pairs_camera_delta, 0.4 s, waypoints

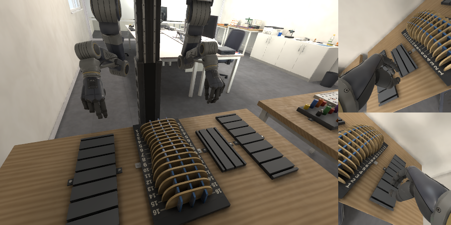R -262 2 604, -6 81 58, 32 56 -76, 15, tips 15 32 125, 24 62 126, 6 62 126, -10 40 66, -21 39 60. L 193 -65 745, -6 81 58, -32 -57 76, 14, tips 15 -32 125, 24 -61 125, 6 -61 125, -10 -40 66, -22 -39 59. Base. Camera 517, 6 -81 -58

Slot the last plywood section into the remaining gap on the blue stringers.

done
